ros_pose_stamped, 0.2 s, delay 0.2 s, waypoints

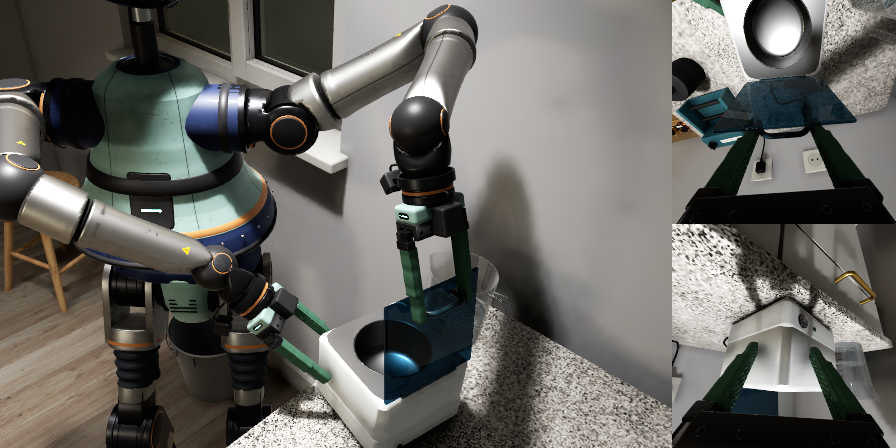R 333 304 84, 14 75 -64, -98 20 2, 69. L 421 445 279, 32 20 -93, -54 84 -1, 67. Camera 977 285 771, -83 3 -56, 1 100 4
right_pose: {position: {x: 0.3331, y: 0.3040, z: 0.0843}, orientation: {x: -0.569, y: 0.705, z: 0.273, w: 0.323}}
right_gripper: {position: 0.0695}
left_pose: {position: {x: 0.4212, y: 0.4455, z: 0.2791}, orientation: {x: -0.280, y: 0.941, z: 0.051, w: 0.185}}
left_gripper: {position: 0.0673}

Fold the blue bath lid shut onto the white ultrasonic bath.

right_pose: {position: {x: 0.3333, y: 0.3057, z: 0.0850}, orientation: {x: -0.569, y: 0.706, z: 0.271, w: 0.323}}
right_gripper: {position: 0.0664}
left_pose: {position: {x: 0.3608, y: 0.4061, z: 0.2591}, orientation: {x: -0.281, y: 0.946, z: 0.043, w: 0.155}}
left_gripper: {position: 0.0650}
